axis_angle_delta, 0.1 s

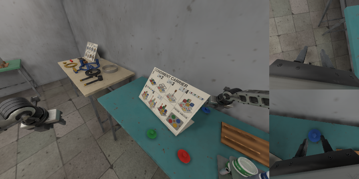R 436 -656 73, 38 -28 -88, -59 -81 0, 44. L 465 301 145, 36 5 -93, 13 -99 0, 44. Base. Camera 125 -20 557, 78 -18 -60, -23 -97 0

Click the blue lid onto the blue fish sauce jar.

right position: 0.5 -0.3 -1.3
left position: 0.0 0.0 0.0
base: 0.0 0.0 0.0
